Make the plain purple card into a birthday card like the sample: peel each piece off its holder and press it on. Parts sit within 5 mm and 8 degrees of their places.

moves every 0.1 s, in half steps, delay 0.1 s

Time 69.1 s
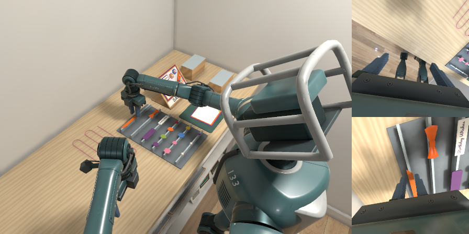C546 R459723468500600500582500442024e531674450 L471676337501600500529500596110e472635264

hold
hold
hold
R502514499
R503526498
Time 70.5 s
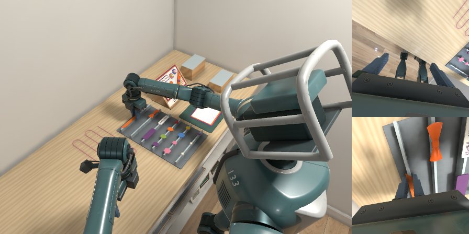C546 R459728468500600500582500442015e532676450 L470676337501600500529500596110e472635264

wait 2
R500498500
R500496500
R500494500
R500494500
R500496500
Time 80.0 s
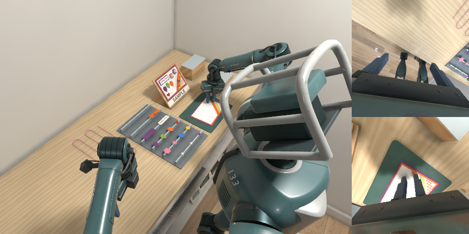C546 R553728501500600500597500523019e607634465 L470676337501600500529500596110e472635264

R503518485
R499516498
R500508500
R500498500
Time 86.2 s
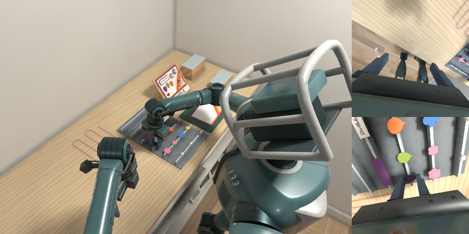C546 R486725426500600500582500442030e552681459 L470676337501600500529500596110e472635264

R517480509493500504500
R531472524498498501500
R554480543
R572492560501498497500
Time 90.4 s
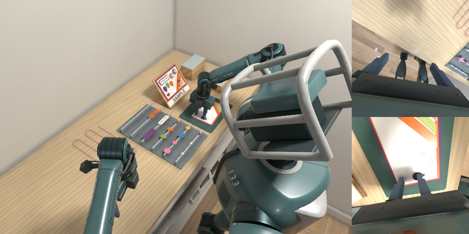C546 R538728476500600500585500447034e602637467 L470676337501600500529500596110e472635264

R447458454500502500500
R428474437
R420486430500502500500
R415496426500502500500
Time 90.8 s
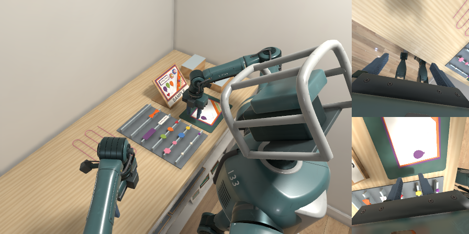C546 R526720466500600500584500446042e600642468 L470676337501600500528500596110e472635264

R414498427500504500500
R414500427e409598498
R414502427502502499500e400584489
R417502429502502499500
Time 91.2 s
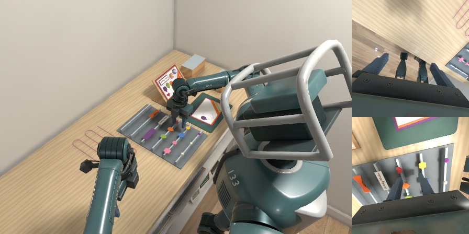C546 R508720450500600500583500444042e584664470 L471676337501600500529500596110e472635264

R426502436
R446502452501502502500
R465500469
R483500486
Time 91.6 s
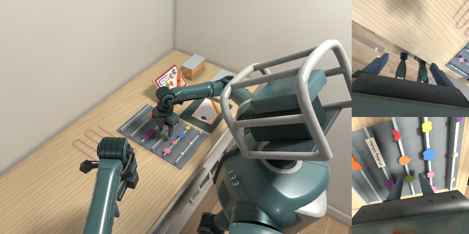C546 R495721438500600500582500442042e565676465 L470676337501600500529500596110e472635264

R495500496
hold
hold
hold
R500512500
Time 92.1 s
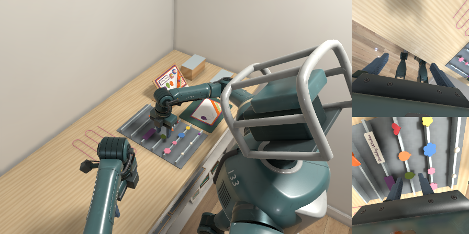C546 R494721437500600500582500442042e562677464 L471676337501600500529500596110e472635264

R501524502
R501526502
R501518502
hold
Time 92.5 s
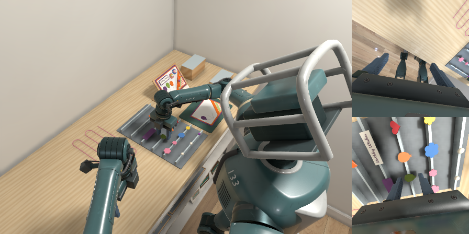C546 R494724437500600500582500442042e563678464 L470676337501600500529500596110e472635264

R499502498
R499500498500500500484
R500500500
hold
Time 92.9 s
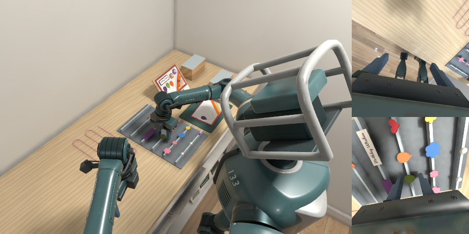C546 R494725437500600500582500442039e563678464 L470676337501600500529500596110e472635264

hold
hold
hold
R500496500495500503500
R504490500490500506500
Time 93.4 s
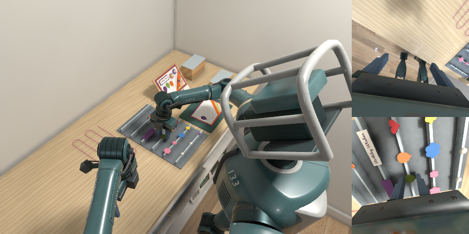C546 R494725437500600500582500442030e563678464 L470676337501600500529500596110e472635264

R517480511
R533472527498498501500
R558480548
R579492564502498499500
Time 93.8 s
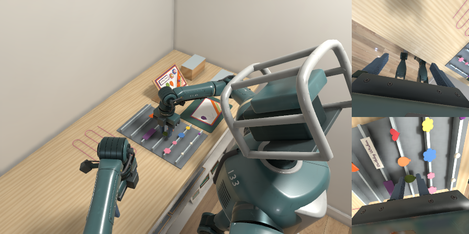C546 R497722440497600496582500443030e569674466 L470676337501600500529500596110e472635264

R587500571501498497500
R588502572501498497500
R588504572501498497500
R588504572502496499500
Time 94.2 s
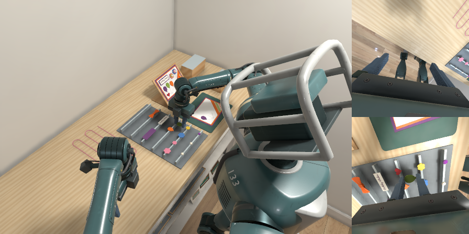C546 R514721454498600497583500444030e588659470 L471676337501600500529500596110e472635264

R587508571502498499500
R587512571503498498500
R584516568
R573520562502498499500
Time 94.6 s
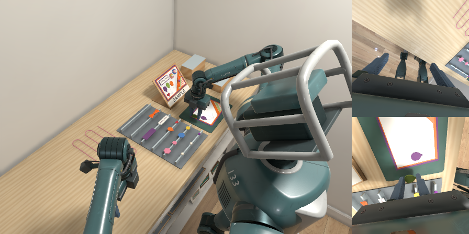C546 R533722470499600499584500446030e601637467 L471676337501600500529500596110e472635264

R556522547
R533518527
R516510512
hold
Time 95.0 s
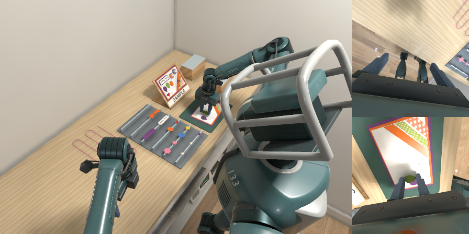C546 R544726480500600500585500447030e605629465 L471676337501600500529500596110e472635264

hold
hold
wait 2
R499510498
R499518498
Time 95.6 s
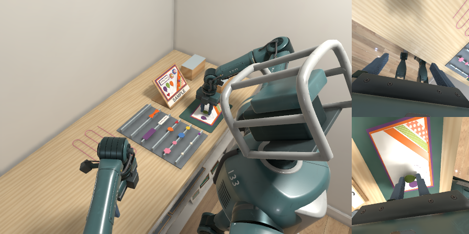C546 R545727480500600500585500447030e605629465 L471676337501600500529500596110e472635264

R499518498
R500510500
R500504500
R500502500500500500510
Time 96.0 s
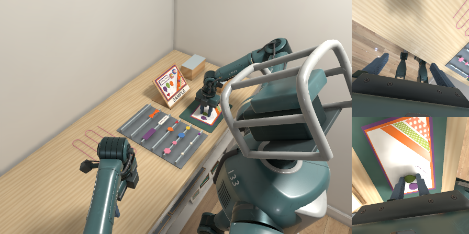C546 R545730480500600500585500447030e604631465 L470676337501600500529500596110e472635264

R500502500500500500504
R500500500
R500492500
R497486502
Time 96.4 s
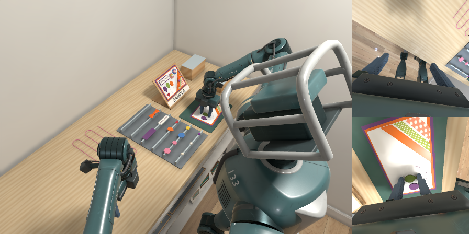C546 R545730480500600500585500447034e604631465 L470676337501600500529500596110e472635264

R482488512
R469498522
R475510516
R490518506
